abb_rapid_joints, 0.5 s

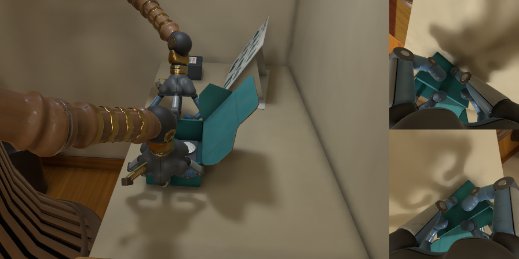R joints 91 78 -128 117 79 -41 -42, 464 -366 38, 18 42 -89, 35 82 45, 15, tips 0 -1 179, 34 0 132, 0 34 126, -34 0 132. L joints 22 71 -111 90 91 -50 -49, 569 -118 38, -17 -42 -89, 35 82 -46, 16, tips 0 0 179, 35 0 132, 1 -36 127, -34 0 132. Torso joints 407. Base. Camera 251 -1121 689, 30 79 -53, 94 -34 3
T_ROB_R: MoveAbsJ [91.3,78.3,-127.8,117.4,78.8,-41.5,-41.6], vmax, fine, tool0;
T_ROB_R: g_MoveTo 15.2;
T_ROB_R: Set_thumb [0.0,-0.6,179.0];
T_ROB_R: Set_index [33.8,0.0,132.4];
T_ROB_R: Set_middle [-0.2,34.2,125.6];
T_ROB_R: Set_ring [-34.4,-0.1,132.3];
T_ROB_L: MoveAbsJ [21.9,70.7,-111.1,89.7,90.6,-49.9,-48.7], vmax, fine, tool0;
T_ROB_L: g_MoveTo 16.5;
T_ROB_L: Set_thumb [0.0,-0.1,179.0];
T_ROB_L: Set_index [34.7,-0.4,132.5];
T_ROB_L: Set_middle [0.5,-36.2,126.6];
T_ROB_L: Set_ring [-34.4,0.1,132.1];
Set_torso [407.5];
Set_base [0.0,0.0,0.0];

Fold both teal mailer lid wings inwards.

T_ROB_R: MoveAbsJ [90.5,77.7,-128.3,116.3,78.1,-41.9,-41.1], vmax, fine, tool0;
T_ROB_R: g_MoveTo 0.2;
T_ROB_R: Set_thumb [0.0,1.5,177.8];
T_ROB_R: Set_index [34.5,0.2,133.0];
T_ROB_R: Set_middle [-0.2,30.2,139.6];
T_ROB_R: Set_ring [-34.7,-0.1,132.5];
T_ROB_L: MoveAbsJ [21.0,70.1,-111.6,88.4,89.9,-49.9,-48.5], vmax, fine, tool0;
T_ROB_L: g_MoveTo 14.4;
T_ROB_L: Set_index [34.7,-0.5,132.4];
T_ROB_L: Set_middle [-0.6,-33.8,132.2];
T_ROB_L: Set_ring [-34.4,-0.1,132.3];
Set_torso [404.5];
